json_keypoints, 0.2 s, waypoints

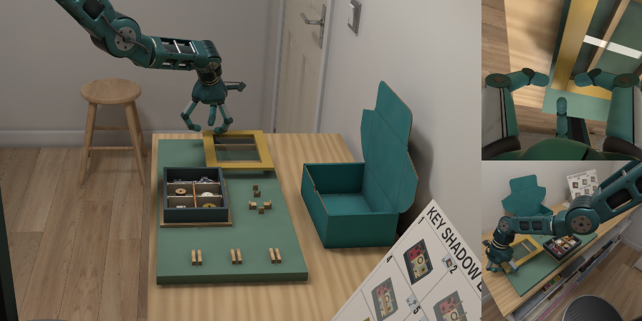R 390 418 62, 0 -1 -100, 1 -100 1, 44, tips 0 -31 136, 26 15 136, -26 15 136. Base. Camera 717 -1176 803, -13 88 -45, 98 17 5
{"arm": {"points": [390.2, 419.1, 181.5, 389.8, 450.0, 61.2, 390.6, 386.1, 61.8], "thumb": [0.0, -30.6, 136.3], "index": [26.1, 15.1, 136.0], "middle": [-26.0, 15.0, 135.9]}, "base": [0.0, 0.0, 0.000]}

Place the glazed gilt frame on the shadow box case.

{"arm": {"points": [389.9, 419.1, 171.2, 390.1, 450.3, 50.9, 390.4, 385.9, 51.4], "thumb": [0.0, -30.7, 135.9], "index": [26.7, 14.8, 136.2], "middle": [-26.6, 14.8, 136.0]}, "base": [0.2, 0.0, 0.000]}
